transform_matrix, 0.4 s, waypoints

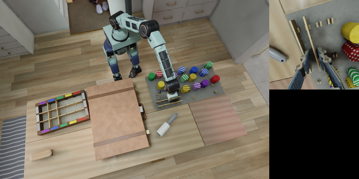R 677 120 83, 4 17 -99, -98 21 0, 24. Base. Camera 872 -271 1116, -34 16 -93, 44 90 -1
matrix: -0.203 -0.978 0.035 0.677 -0.964 0.206 0.167 0.120 -0.171 0.000 -0.985 0.083; gripper: 0.024
base: 0.000 0.000 0.000

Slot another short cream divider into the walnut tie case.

matrix: -0.203 -0.978 0.037 0.678 -0.964 0.207 0.168 0.119 -0.173 -0.002 -0.985 0.052
